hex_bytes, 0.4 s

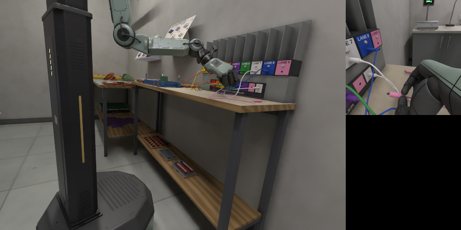R 292 30 839, 54 80 26, 42 1 -91, 0, tips 23 42 129, 25 65 131, 8 53 77, -13 51 68. Base. Camera 934, 2 23 97, 100 -7 0

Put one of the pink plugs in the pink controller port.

9778819787DE823809FEC80382E7E58097DF7E6800800800800800800800800800
